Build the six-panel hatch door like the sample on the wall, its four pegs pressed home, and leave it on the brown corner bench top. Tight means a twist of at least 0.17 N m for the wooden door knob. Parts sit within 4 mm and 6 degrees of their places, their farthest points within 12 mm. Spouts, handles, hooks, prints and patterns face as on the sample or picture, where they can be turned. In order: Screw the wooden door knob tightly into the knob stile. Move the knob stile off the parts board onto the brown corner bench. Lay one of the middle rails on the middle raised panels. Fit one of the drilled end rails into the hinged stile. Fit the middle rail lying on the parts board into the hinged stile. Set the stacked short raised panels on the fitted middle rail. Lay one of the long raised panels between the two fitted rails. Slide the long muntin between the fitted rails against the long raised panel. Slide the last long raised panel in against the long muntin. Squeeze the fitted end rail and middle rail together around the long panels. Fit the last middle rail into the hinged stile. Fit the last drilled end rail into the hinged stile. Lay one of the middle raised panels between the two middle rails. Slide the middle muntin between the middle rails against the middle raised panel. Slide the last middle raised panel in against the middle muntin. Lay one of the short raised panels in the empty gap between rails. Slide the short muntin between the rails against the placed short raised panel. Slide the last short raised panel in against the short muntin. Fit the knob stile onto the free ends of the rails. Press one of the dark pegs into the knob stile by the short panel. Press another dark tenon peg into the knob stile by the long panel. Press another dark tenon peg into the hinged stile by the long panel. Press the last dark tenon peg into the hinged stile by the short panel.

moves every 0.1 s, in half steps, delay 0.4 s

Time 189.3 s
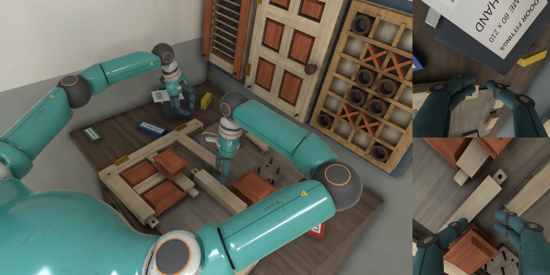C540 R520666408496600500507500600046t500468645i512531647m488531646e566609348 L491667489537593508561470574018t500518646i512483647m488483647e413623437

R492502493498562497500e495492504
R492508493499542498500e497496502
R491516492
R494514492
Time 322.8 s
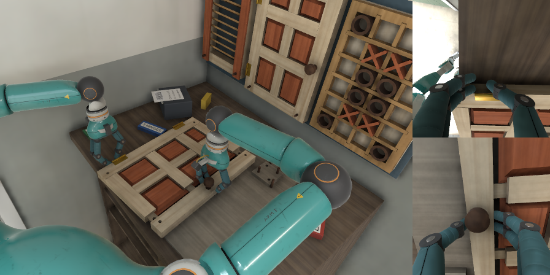C540 R513676405498600498428499569037t500473645i512527646m488527646e563611350 L433675427516598485569500572018t500518646i512483647m488483647e356622408

R498502501 L498500504
R502502499 L495498506m500502499
R502502499500500500500t500532486i500473490 L499482508
L507466512m500499500
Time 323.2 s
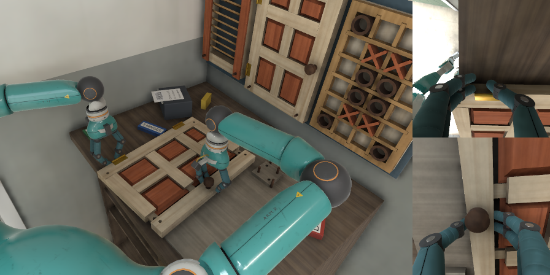C540 R513676406498600498428500569037t500473645i512526646m488527646e563611350 L433675427516598485569500572018t500518646i512483647m488483647e356622408

L528466531
L549476556
L562488569
L564496572
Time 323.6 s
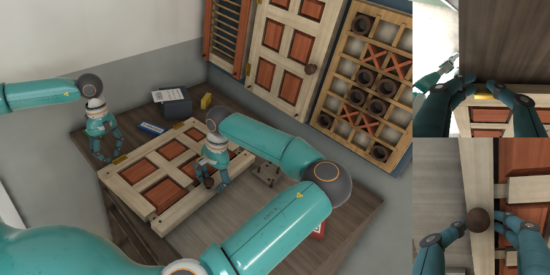C540 R513676405498600499427499569037t500473645i512527646m488527646e563611349 L433673429516598485569500572017t500518646i512483647m488484646e356622408

L562500569
L557500562
L542502546501498502500
L527500530
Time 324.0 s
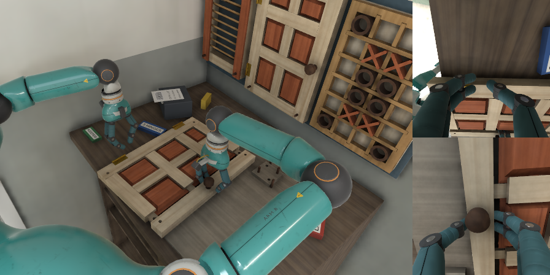C540 R513676405498600499427499569037t500473645i512527646m488527646e563611350 L444668441516597484569500572018t500518646i512483647m488483646e369621412

L512500516
hold
L501502502502500499500
hold
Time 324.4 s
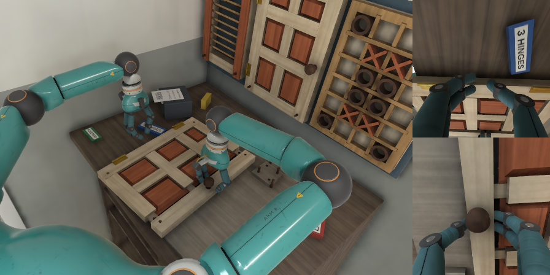C540 R513676405498600499427499569037t500473645i512527646m488527646e563611350 L455668453516597484569501573018t500518646i512483647m488483646e389622415

L500500500
hold
hold
L502516499500498500500
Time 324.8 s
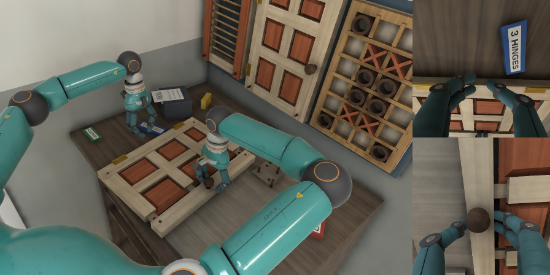C540 R513676405498600499427499569037t500473645i512527646m488527646e563611349 L456668455516598485569500573018t500518646i512483647m488483646e392622414

L503532498
L503534498500498500500
L503524498
L505516496
L506508495
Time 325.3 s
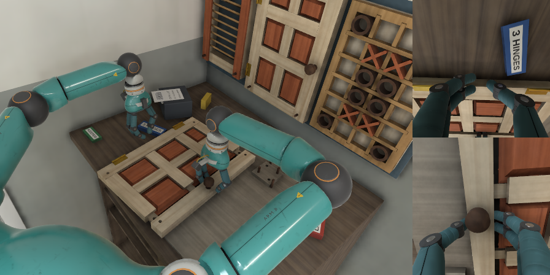C540 R513676405498600499427499569037t500473645i512527646m488527646e563611349 L456671454516598485568500573018t500518646i512483647m488483646e391623415

hold
hold
hold
hold
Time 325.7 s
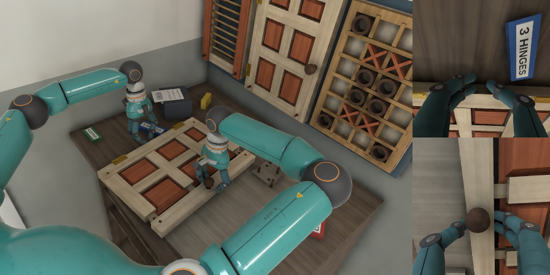C540 R513676405498600499427499569037t500473645i512527646m488527646e563611349 L457675454516598485567500574018t500518646i512483647m488483646e390626415

L503500500
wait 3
R498500501 L503500498
hold
R495500504501500502500 L505500496
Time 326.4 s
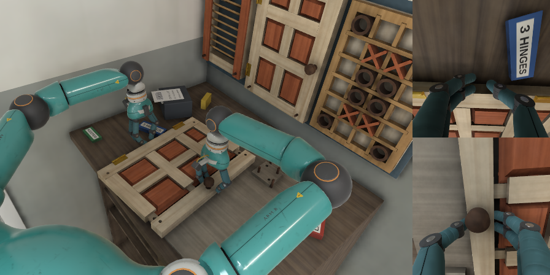C540 R513676405498600499427499569037t500473645i512527646m488527646e563611349 L457675454516598485567500574018t500518646i512483647m488483647e391626415

R494500505 L506500495
R492500506501500502500 L508500494499500498500
R490500507 L510500493
R492498509501498502500 L510500493
R493498508
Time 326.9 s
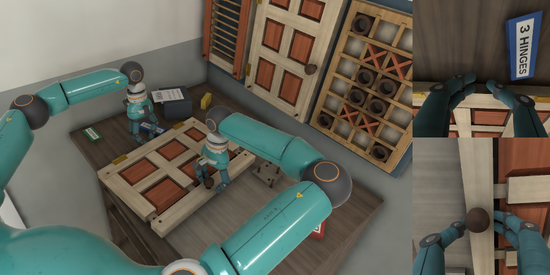C540 R513676406497600499427499569037t500472645i512526646m488526646e563611350 L457675453516598486567500574018t500518646i512483647m488483646e391626415

R492500506 L509500496499500498500
R494500505501498502500
Lm500501500
hold
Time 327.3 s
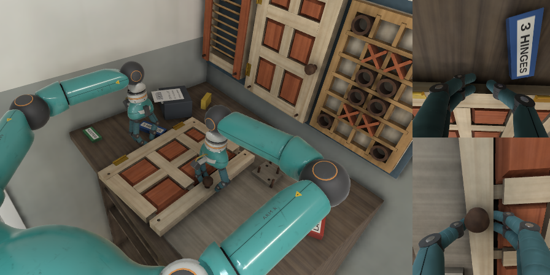C540 R512676406497600499427499568037t500472645i512526646m488526646e562611350 L458675453516598485567500574018t500518646i512483647m488483646e391626415

Lm500502500
hold
hold
R498500501501500502500 L503500498
R502498499501502502500 L501500502500500500500m500502500
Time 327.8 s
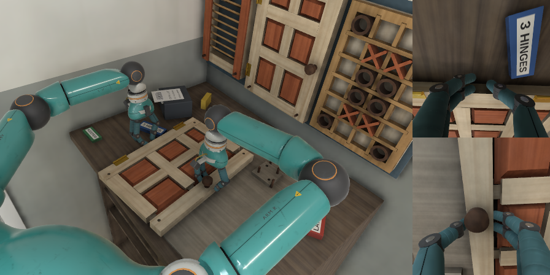C540 R511676407497600499426498568037t500472645i512526646m488526646e562611351 L458675453516598485567500574018t500518646i512483647m488482647e391626415

R506498495
R510500490 Lm500502500
R513500488
R515498486
R515500486
R513500488 Lm500500499
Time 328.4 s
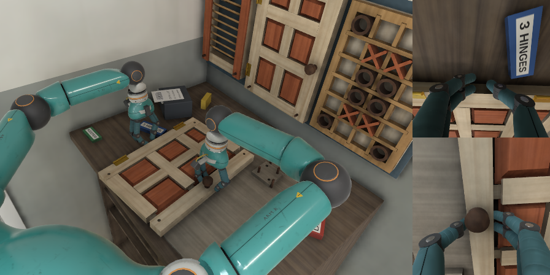C540 R512676406496600500427497568037t500472645i512526646m488526646e563611350 L458675453516598485568500574018t500518646i512483647m488483647e392626415

Lm500499500
hold
hold
Lm500499500
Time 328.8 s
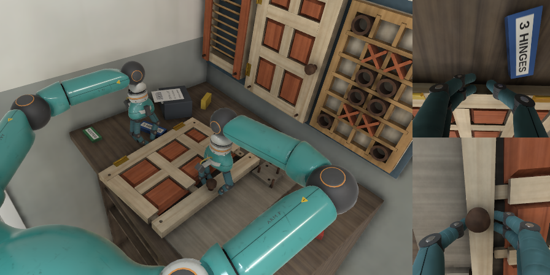C540 R515676404496600500428497569037t500472645i512527646m488526646e565611346 L458675453516597485568500574017t500518646i512483647m488484647e392626415

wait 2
L503500498500494500500
R501500502 L504502495500490500500
R501500504 L504502495
L505500496500498500500
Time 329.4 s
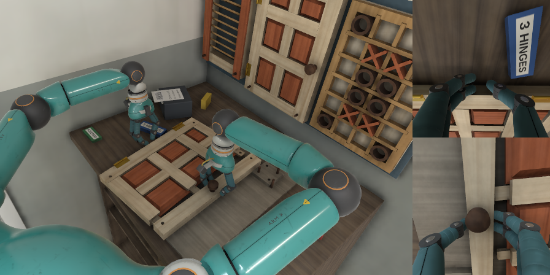C540 R516676403496600500428497569037t500472645i512527646m488526646e566611345 L458675453516598485567500574018t500518646i512483647m488483647e392626415

R498500504
R498500504
R498500507
R498500507
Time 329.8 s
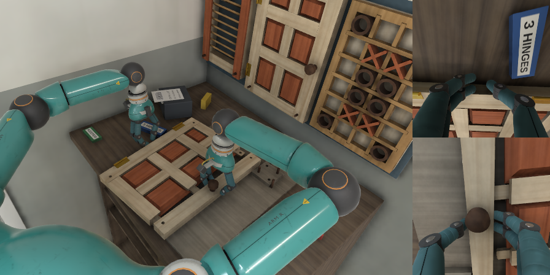C540 R516676403496600500428497569037t500472645i512526646m488526646e566611346 L459676452517598486564500577018t500518646i512483647m488483647e391626415

R496500505500498500500
R496500505
R496500505500498500500
R496500505500496500500
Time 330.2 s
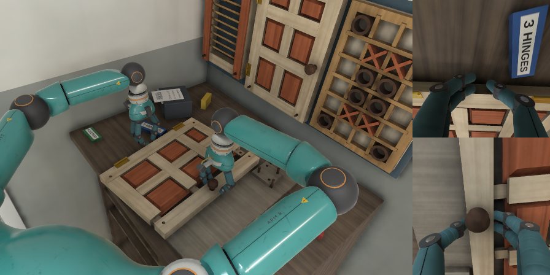C540 R515676404496600500427498569037t500472645i512526646m488526646e565611347 L459675452517598486564500577018t500518646i512483647m488483647e391626415

hold
R497500502501498502500 Lm500501500
R495500504501498502500
R495500504500498500500
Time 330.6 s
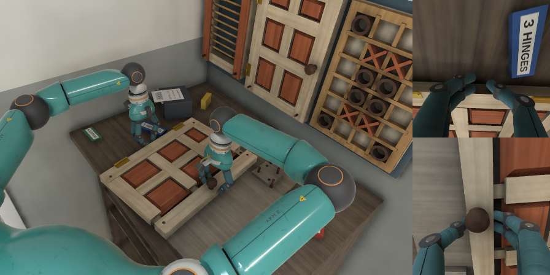C540 R515676405497600499426498567037t500472645i512526646m488526646e564612348 L459675452517598486564500577018t500518646i512483647m488483647e391626415

R497500502500498500500
hold
hold
hold
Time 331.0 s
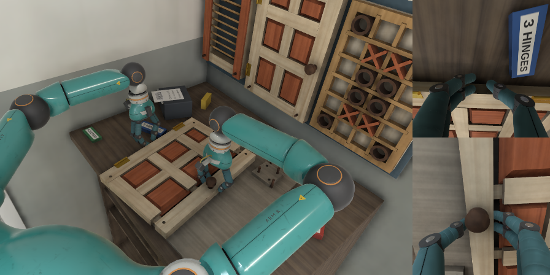C540 R514676406496600500425498566037t500472645i512526646m488526646e564612348 L459675452517598486564500577018t500518646i512483647m488483647e391626415

hold
R498502501t500517495i500486496m500487497
Rt500499500i500499500m500499500
Rt500498500i500501500m500501500
Rt500498500i500503500m500503500
Rt500498500i500504500m500504500
Rt500496500i500508500m500507500 Lm500501499
Rt500495500i500509500m500509500
Rt500497500i500509500m500510500
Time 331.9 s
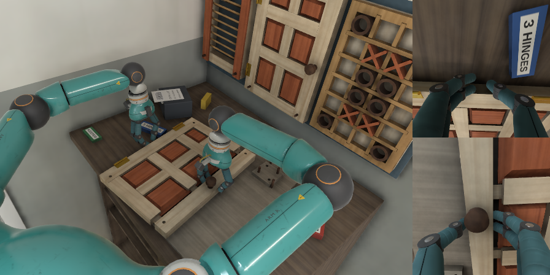C540 R514676406496600500424497565041t500469645i512527647m488527646e564612349 L459675452517598486564500577018t500518646i512483647m488483647e391626415

Ri500509500m500510501
Ri500509501m500510502
R497500500505500504500i500509501m500510502
R498496497514500509500i500509501
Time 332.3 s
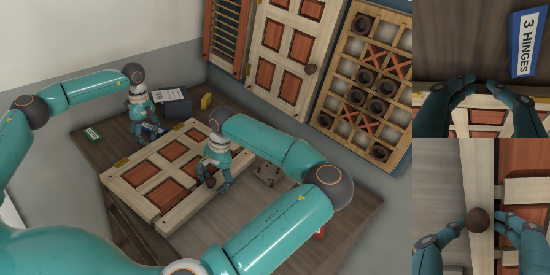C540 R514676406496600500424497565048t500465645i512530646m488530645e564612349 L459676452517598486564500577018t500518646i512483647m488483646e391626415

R500496493519500516500i500508501m500509501
R500496490519500518500m500508501e529502448
R499496488518500521500i500497500m500499500e526500445
R496496488518500521500i500495500m500495500e525506446 L500500500
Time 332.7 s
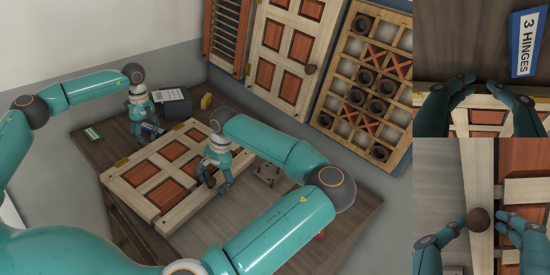C540 R514676406494600503424494565052t500464645i512534646m488533646e565612348 L459676452517598486564500577018t500518646i512483647m488483646e391626415

R496498488516500521500i500494500 Lm500500501
R498498491514500519500m500496500
R499498496514500515500
R497498500510500510500
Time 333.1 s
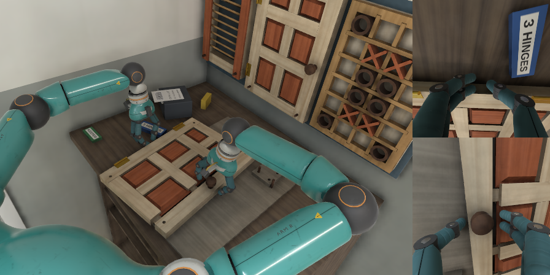C540 R513675404480596517427474563058t500464645i512539647m488540647e571612337 L459676452517597486564500577018t500518646i512483647m488483646e391626415

R495500504505500506500 L503500498
R492500506 L505500496e502494499
R492500509 L505500496e502492499
R492500509t500501501 L505500496
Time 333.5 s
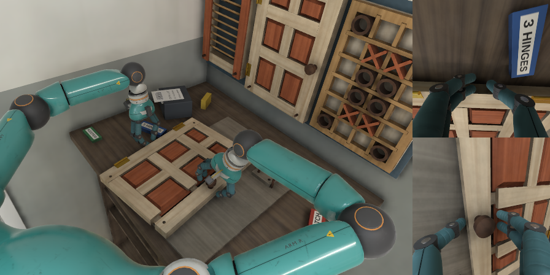C540 R512674403468591528431458559054t500464645i512535647m488536647e575615327 L459675452517597486564500577018t500518646i512483647m488483647e391626415

R492498509t500503501 L505500496
R489500508501500502500 L506500495499500498500
R487502510t500507500m500499499 Lm500499500
R488502511t500508500
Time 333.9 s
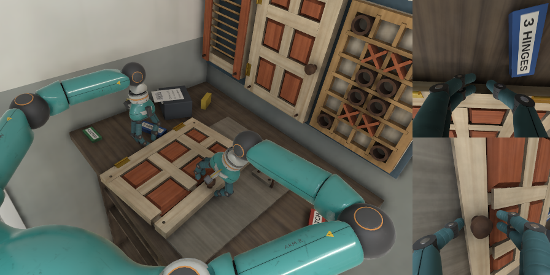C540 R511674404467590528432456559056t500462645i512535647m488535647e575615327 L459675452517598486564500577018t500518646i512483647m488483647e391625415

R490500510t500508499 L505500496m500499499
R487500510t500509499 L506500495
R487498510504500502500t500510499 L508500494
R487498510t500511499 L510498493
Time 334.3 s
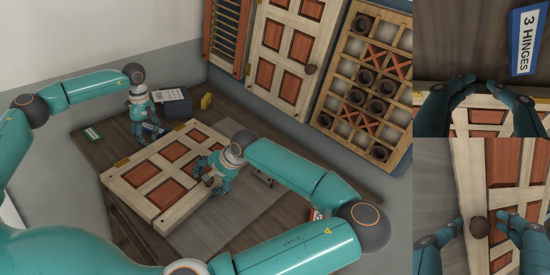C540 R509674406467590528432456559058t500460646i512535647m488535647e574615329 L460675452517597486564500577018t500518646i512483647m488483647e391625415

R487500510t500513499 L513498490498502497500m500501500
R486500511504498505500t500515498 L514498489
R486500511t500517498
R487500510t500520498 L516498488
